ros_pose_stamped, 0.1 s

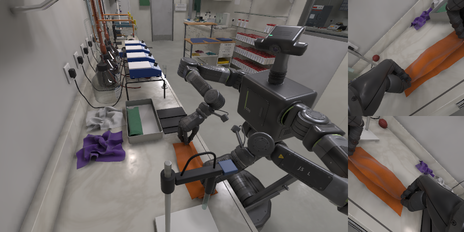R 468 56 29, 13 2 -99, 98 16 13, 0, tips 15 36 125, 21 48 125, 4 48 125, -12 47 122, -28 49 109. L 458 265 29, 12 -2 -99, -99 9 -13, 0, tips 15 -39 125, 22 -51 126, 4 -50 125, -13 -47 122, -28 -49 110. Base. Camera 675 561 547, -23 -79 -57, -96 26 2
right_pose: {position: {x: 0.4682, y: 0.0559, z: 0.0291}, orientation: {x: 0.645, y: 0.761, z: 0.051, w: 0.042}}
right_gripper: {position: 0.0000}
right_thumb: {thumb_x: 0.0146, thumb_y: 0.0361, thumb_z: 0.1246}
right_index: {index_x: 0.0208, index_y: 0.0485, index_z: 0.1250}
right_middle: {middle_x: 0.0041, middle_y: 0.0482, middle_z: 0.1246}
right_ring: {ring_x: -0.0124, ring_y: 0.0468, ring_z: 0.1219}
right_little: {little_x: -0.0280, little_y: 0.0493, little_z: 0.1093}
left_pose: {position: {x: 0.4577, y: 0.2652, z: 0.0287}, orientation: {x: -0.671, y: 0.738, z: -0.048, w: 0.041}}
left_gripper: {position: 0.0000}
left_thumb: {thumb_x: 0.0146, thumb_y: -0.0392, thumb_z: 0.1252}
left_index: {index_x: 0.0221, index_y: -0.0513, index_z: 0.1260}
left_middle: {middle_x: 0.0037, middle_y: -0.0495, middle_z: 0.1254}
left_ring: {ring_x: -0.0129, ring_y: -0.0473, ring_z: 0.1216}
left_little: {little_x: -0.0280, little_y: -0.0493, little_z: 0.1095}
base: {forward: 0.0000, left: 0.0000, turn_left: 0.000}

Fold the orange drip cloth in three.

right_pose: {position: {x: 0.4653, y: 0.0555, z: 0.0240}, orientation: {x: 0.645, y: 0.761, z: 0.050, w: 0.042}}
right_thumb: {thumb_x: 0.0157, thumb_y: 0.0480, thumb_z: 0.1209}
right_index: {index_x: 0.0200, index_y: 0.0405, index_z: 0.1221}
right_middle: {middle_x: 0.0045, middle_y: 0.0465, middle_z: 0.1242}
right_ring: {ring_x: -0.0124, ring_y: 0.0467, ring_z: 0.1219}
right_little: {little_x: -0.0279, little_y: 0.0498, little_z: 0.1093}
left_pose: {position: {x: 0.4557, y: 0.2647, z: 0.0242}, orientation: {x: -0.671, y: 0.738, z: -0.054, w: 0.043}}
left_thumb: {thumb_x: 0.0159, thumb_y: -0.0542, thumb_z: 0.1200}
left_index: {index_x: 0.0207, index_y: -0.0430, index_z: 0.1231}
left_middle: {middle_x: 0.0044, middle_y: -0.0467, middle_z: 0.1241}
left_ring: {ring_x: -0.0129, ring_y: -0.0472, ring_z: 0.1216}
left_little: {little_x: -0.0279, little_y: -0.0493, little_z: 0.1095}
base: {forward: -0.0001, left: 0.0000, turn_left: 0.000}
